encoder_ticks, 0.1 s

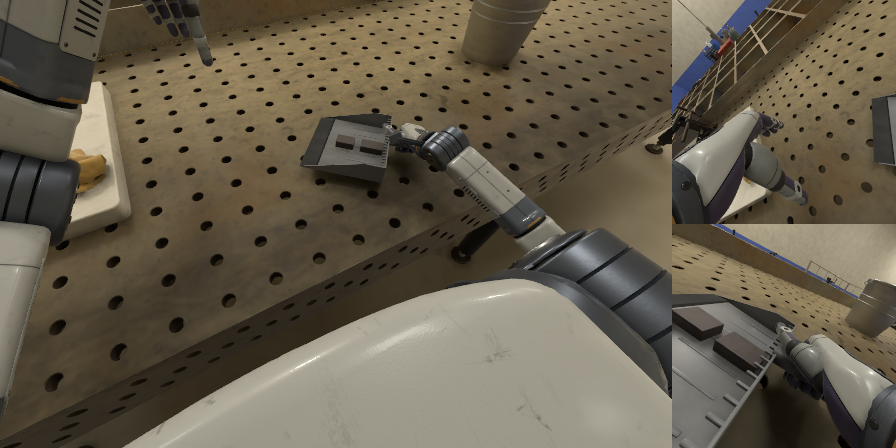R joints -4 49 5 109 22 -54 53, 550 -455 1, 37 9 -92, 82 -50 28, 0, tips 65 96 79, 19 29 74, 5 30 70, -9 28 65, -21 30 61. L joints 88 -6 -44 71 32 -111 47, 623 -56 333, 0 0 -100, -100 0 0, 96, tips 15 12 123, 21 -106 124, 4 -106 125, -13 -107 122, -28 -104 102. Torso joints 638. Base. Camera 113 -33 516, 48 -25 -84, -46 -89 0
1997,2605,2104,3294,2301,1439,2652,0,65,96,79,19,29,74,5,30,70,-9,28,65,-21,30,61,3047,1981,1547,2852,2410,783,2587,96,15,12,123,21,-106,124,4,-106,125,-13,-107,122,-28,-104,102,638,0,0,2048

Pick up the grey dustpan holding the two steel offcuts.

1997,2627,2121,3307,2349,1432,2666,0,65,96,79,19,29,67,5,32,63,-9,30,57,-21,31,56,3045,1983,1547,2859,2410,781,2589,96,15,12,123,21,-106,124,4,-106,125,-13,-107,122,-28,-104,102,639,0,0,2048
